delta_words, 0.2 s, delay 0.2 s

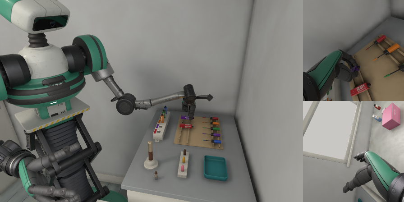R -185 308 327, 97 -17 15, 20 31 -93, 96, tips 15 -12 123, 21 106 124, 4 106 125, -13 107 122, -28 104 102. L 207 564 988, -3 100 1, -24 0 -97, 12, tips 15 -33 124, 24 -60 125, 7 -60 125, -10 -40 60, -21 -39 54. Base. Camera 610, -2 42 91, 100 4 0

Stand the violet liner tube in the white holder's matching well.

R right 0 L up 7 tipaway 1 tipright 5 close 12t502484495i498508498m499507496r500499497l500499497 B500500500
